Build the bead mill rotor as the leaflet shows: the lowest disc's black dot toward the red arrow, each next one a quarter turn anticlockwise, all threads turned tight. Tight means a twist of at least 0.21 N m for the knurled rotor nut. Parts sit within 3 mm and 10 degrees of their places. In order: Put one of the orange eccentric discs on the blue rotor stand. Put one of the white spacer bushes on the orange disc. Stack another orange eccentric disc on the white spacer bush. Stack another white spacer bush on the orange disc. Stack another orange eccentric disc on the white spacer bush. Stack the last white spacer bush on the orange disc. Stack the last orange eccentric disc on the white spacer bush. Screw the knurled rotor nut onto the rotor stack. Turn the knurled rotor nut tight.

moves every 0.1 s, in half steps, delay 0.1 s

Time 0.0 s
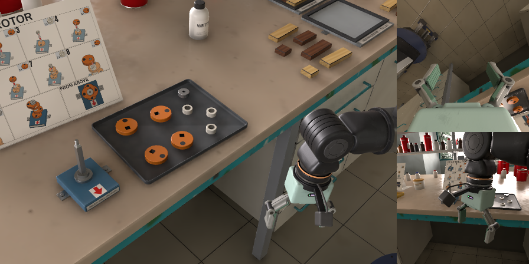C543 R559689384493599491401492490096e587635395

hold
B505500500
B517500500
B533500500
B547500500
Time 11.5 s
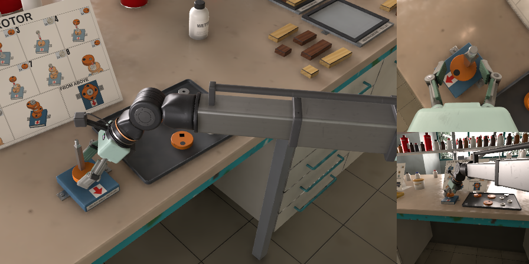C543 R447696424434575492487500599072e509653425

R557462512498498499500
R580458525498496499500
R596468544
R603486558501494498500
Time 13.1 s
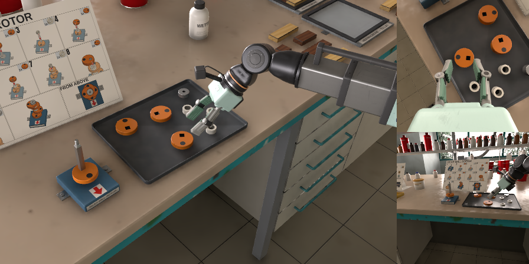C543 R512694465437577485477500597046e570649462

R555508540
R532504524
hold
hold
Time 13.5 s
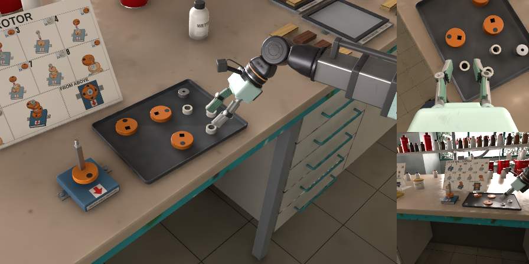C543 R523695473438577485475500597046e579650468

hold
hold
R496510499
R493520500
R488534499
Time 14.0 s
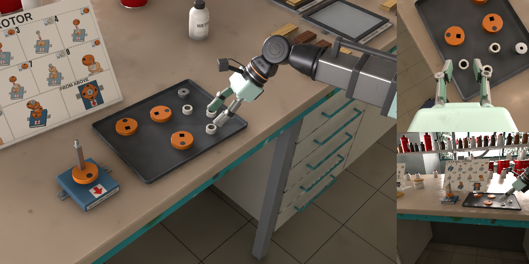C543 R523695473438577485476500597046e580651469

R487542498
R489540498
R494534498
R498522499
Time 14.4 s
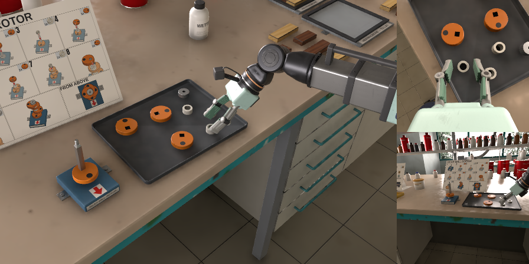C543 R521702473438577485476500597046e578656469

R500512500
hold
R500502500
R500502500498500499471
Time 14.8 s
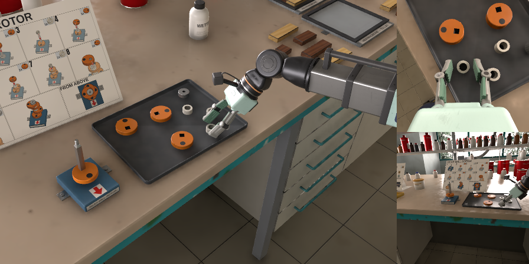C543 R521705473438577485476500597046e577659469

hold
hold
hold
hold
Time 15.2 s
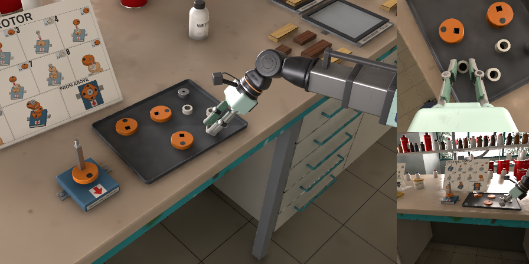C543 R521705473438577484476500597025e577659469

hold
R500498500500500500490
R500488500
R498474499
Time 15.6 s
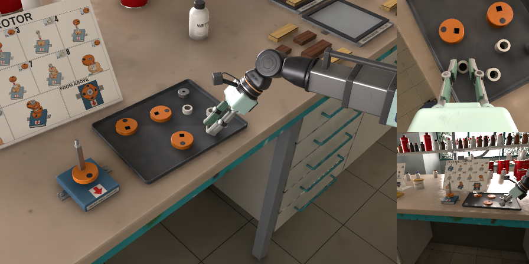C543 R521705473439577484476500597025e577659469

R492448494
R478428485502502501500
R451426469
R425434454500504500500
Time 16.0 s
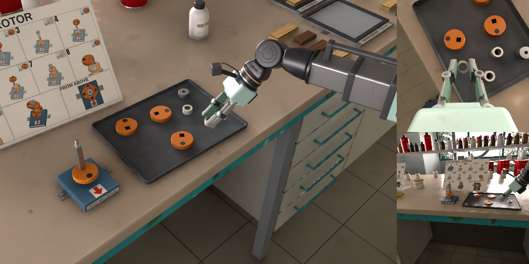C543 R519695472438577485476500597025e576652468

R407446444
R401452440500504500500
R400454437
R398456436499504502500
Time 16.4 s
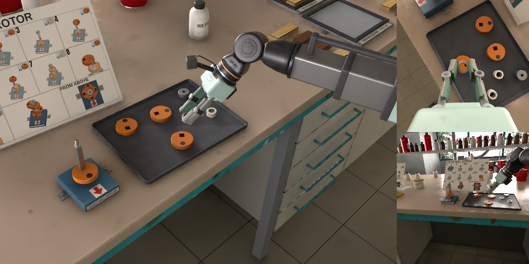C543 R503686462439578486478500598025e562643460

R398456436
R400456437499502502500
R400456437500502500500
R400456437500504500500
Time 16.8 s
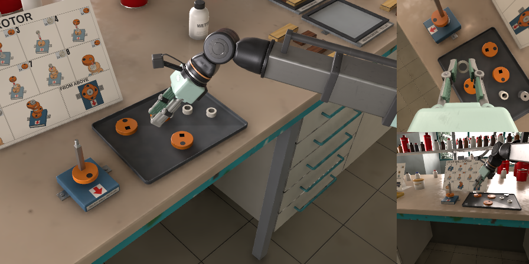C543 R487679452438577487480500598025e546636451

R400456437
R398460436
R397466435501502503500
R397474435501504503500
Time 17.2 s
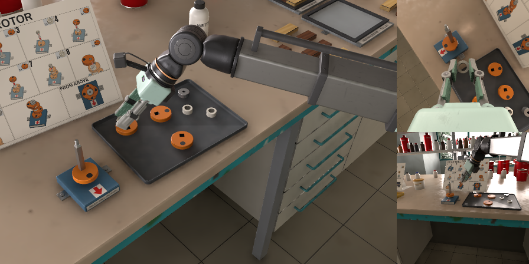C543 R467670439438578488482500598025e528630441

R405486438
R413494443500502500500
R434500458
R456500472
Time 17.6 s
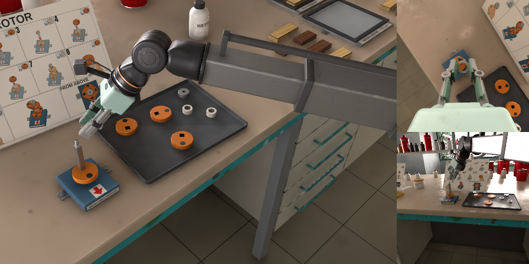C543 R450668428437577490483500599025e512627431

R477500487
hold
hold
hold
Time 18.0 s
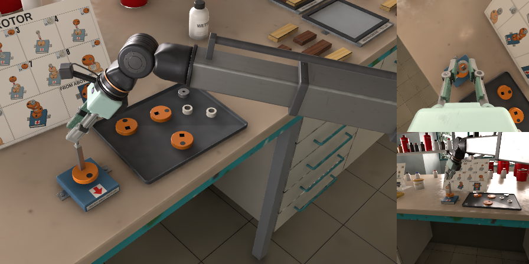C543 R445668426437577490483500599025e505627428

R500510500
R500522500
R500536500
R502546501
R502556501500502500500
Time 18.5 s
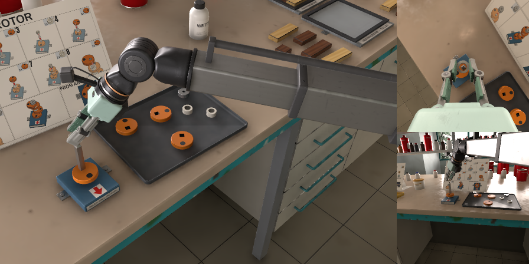C543 R445671426437577490483500599025e506629428

R500566500
R500576500
R500582500
R500568500
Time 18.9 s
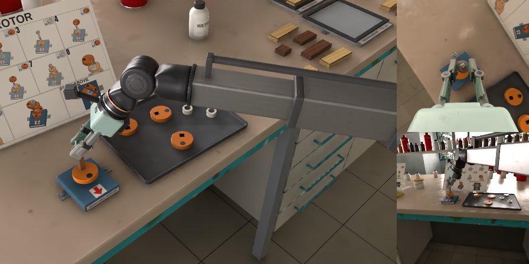C543 R445682426437577490484500599025e506639428

R500550500
R500526500
R500516500
hold
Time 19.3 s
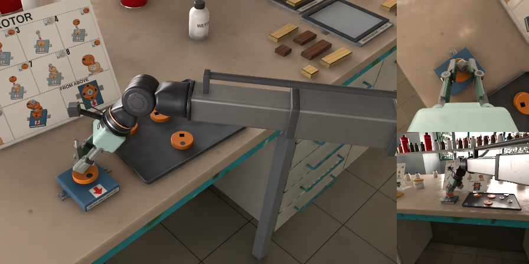C543 R445692426437577490484500599025e506648428

hold
hold
R500500500500500500517
hold
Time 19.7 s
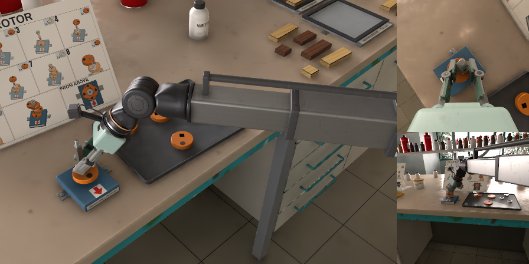C543 R445693426437577490484500599025e506649428

hold
hold
R506498502
R515494503500502500500
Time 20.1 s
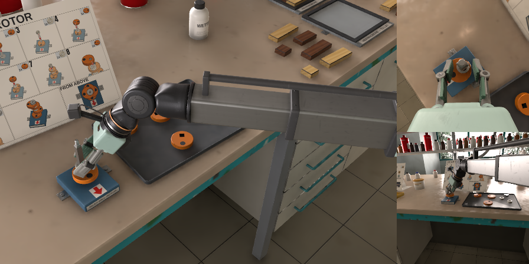C543 R445693426437577490484500599042e506649428

R535486509500504500500
R557478519499508502500
R572478539499512502500
R577486564501514503500
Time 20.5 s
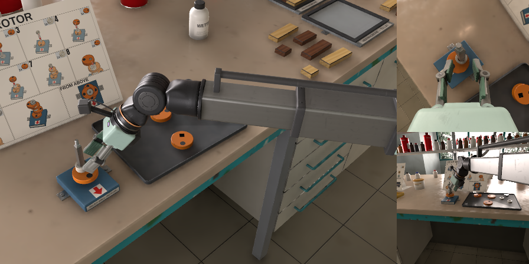C543 R452690428437577492487500599042e511647429

R571498587501516503500
R567508601501516503500
R563512606499516502534
R560514608499516502500
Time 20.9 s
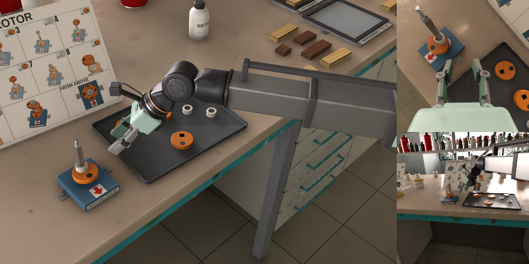C543 R464690441435576497496500600042e525647437

R560514608501516503500
R560514608502516501500
R560514608502516501500
R560514608502516501500
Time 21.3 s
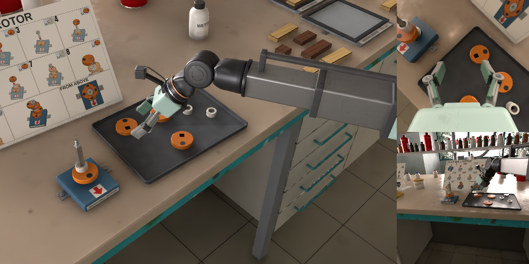C543 R476692463434575504506500600076e536649451

R556514603501516503500
R552512594501514503500
R544510578502512501500
R532508556500508500500
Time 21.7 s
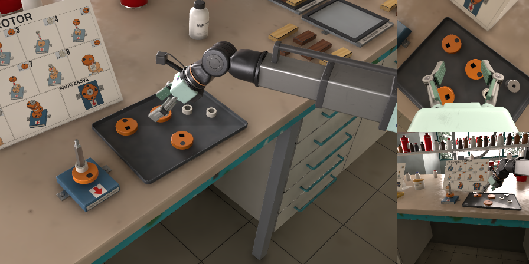C543 R486695481433574510515500599076e546652463

R519504532500506500500
hold
hold
hold
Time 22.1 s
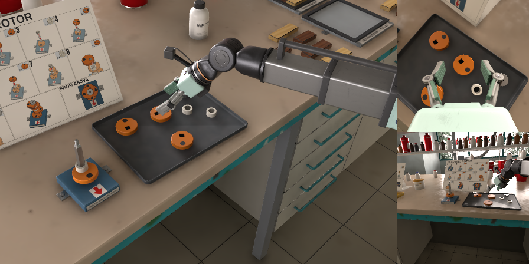C543 R489695486434574512519500598076e549653468

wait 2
R494508501
R492518502
R488534504
R485544504
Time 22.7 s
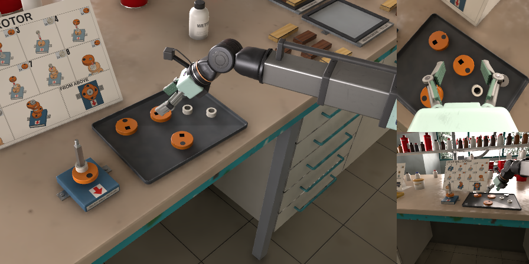C543 R489697487434574513519500598076e549654468

R489542502
R494534501
R500520500
R500514500
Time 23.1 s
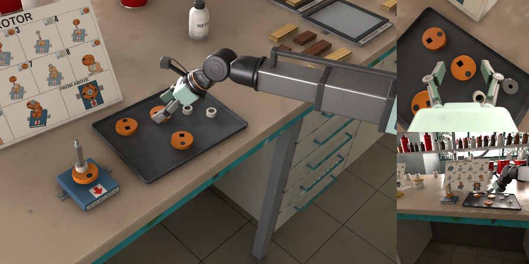C543 R486704487434574513519500598076e547660469

hold
hold
hold
R502500501500500500471
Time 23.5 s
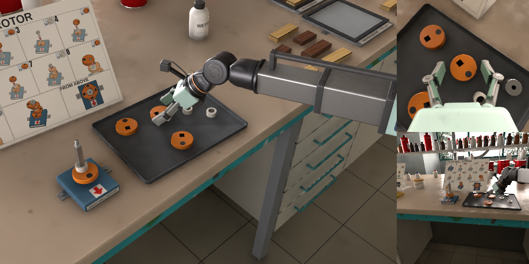C543 R486706487434574513519500598076e547661469

hold
hold
hold
hold
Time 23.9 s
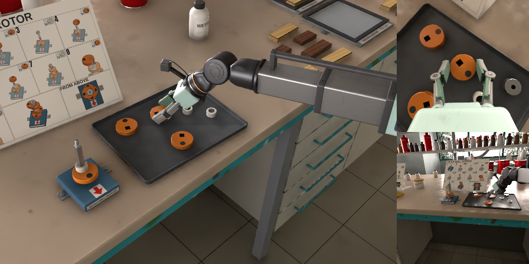C543 R487705487434574513519500598057e547661469

hold
R498494499500498500490
R498480499
R495458494500496500500
R490430483500492500500
R475416462500488500500
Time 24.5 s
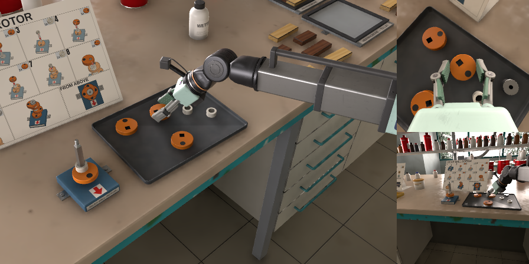C543 R486702487434574512518500598057e547659469

R457418435500486500500
R442428415500486500500
R435436403500486500500
R435440400500484500500
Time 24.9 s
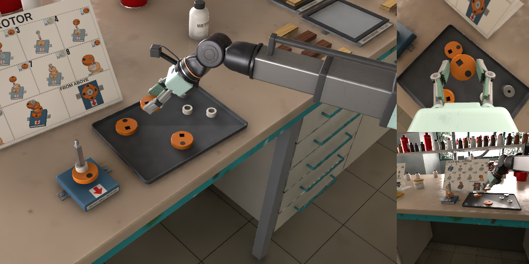C543 R480688477433574507510500599057e541646463

R435440400499484502500
R433440399499484502500
R433440399499486502500
R432446398500486500500
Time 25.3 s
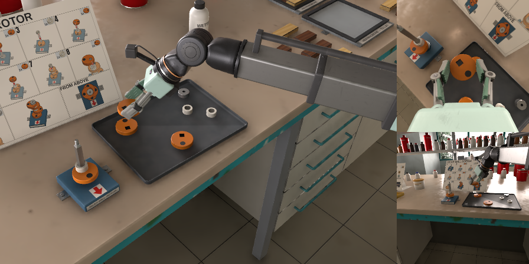C543 R468678459433574501501500600057e530637452

R431456395500486500500
R431468395500486500500
R435484400500486500500
R445494417500488500500
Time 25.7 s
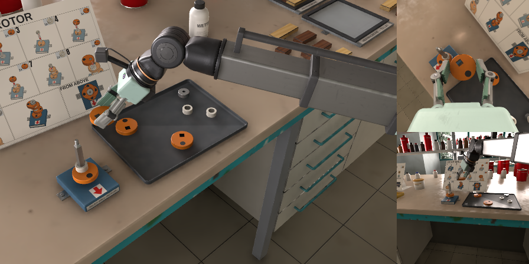C543 R456669441433574495492500600057e518630438

R461498440499492502500
R477500463
R491500484499498502500
R496500495500498500500
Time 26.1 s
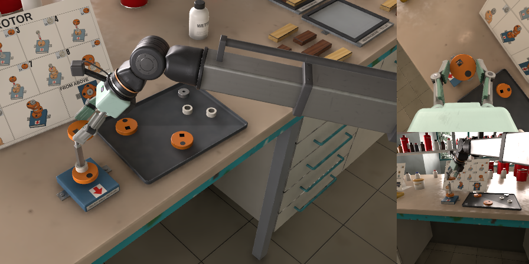C543 R448668429433574491487500599057e510629430

hold
hold
hold
R502510501
R502520501
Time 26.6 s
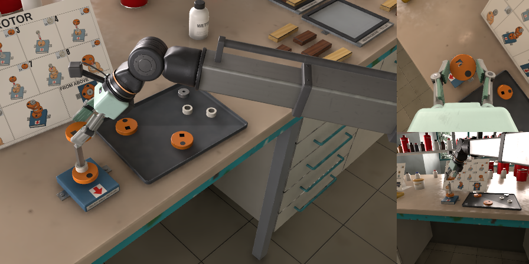C543 R447668428433574491486500599057e510629430

R502532501
R502540501
R502548501
R500554500
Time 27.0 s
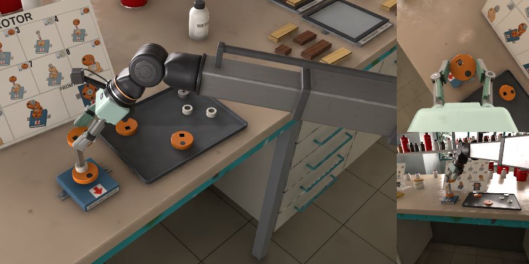C543 R448673428433574491486500599057e510633430

R500564500
R500568500
R500558500
R500542500
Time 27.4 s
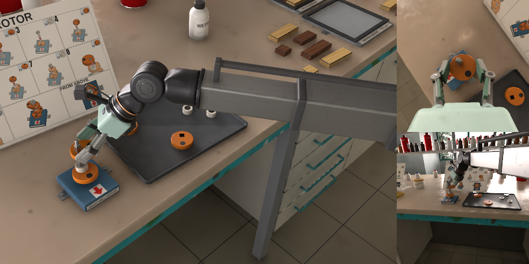C543 R448684428433574491486500599057e510643430

R500524500
R501514498
hold
R500502500
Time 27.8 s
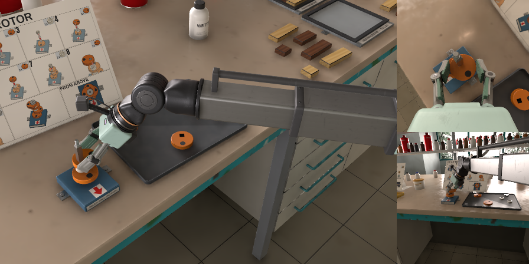C543 R448690428433574491486500599057e510648430

hold
hold
R500502500500500500515
hold
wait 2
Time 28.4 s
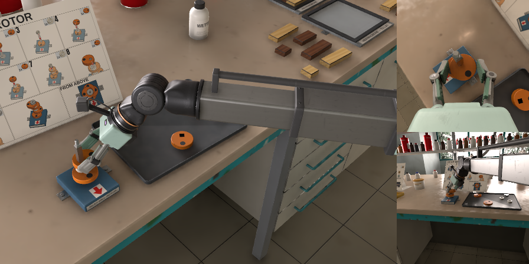C543 R448690428433574491486500599068e510648430

R505494503
R510488510
R526482522
R543478539500498500500
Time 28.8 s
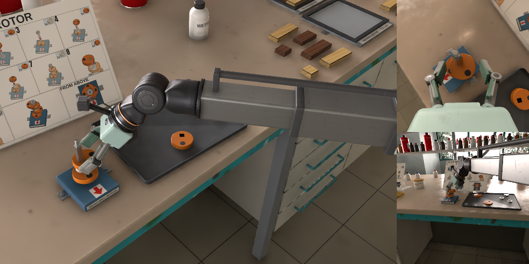C543 R448689429433574491486500599072e511647430

R563482560501496498500
R575492578
R580504586500496500500
R581512591498496499500
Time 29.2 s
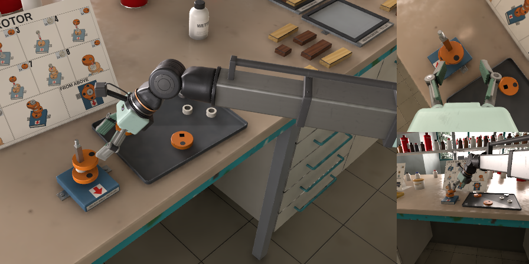C543 R458686438434574490485500599072e520645438

R582514592498494499500
R582516592501494498500
R582516592501496498474
R582516592501496498500
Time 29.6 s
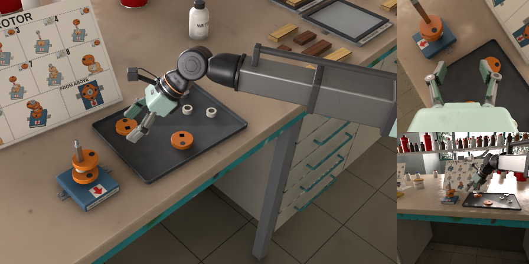C543 R473689454434574487481500598072e534646453

R582516592
R584514591501496498500
R584514591501496498500
R582514592501496498500
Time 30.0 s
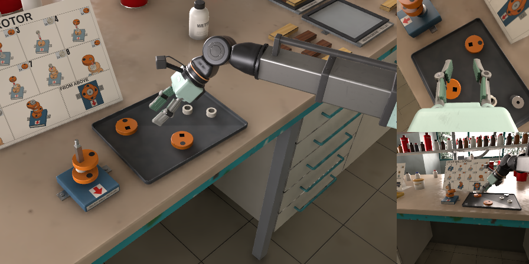C543 R488691471435575486479500598046e547649468

R577514589500496500500
R571514580500496500500
R560512565
R543508546501498498500
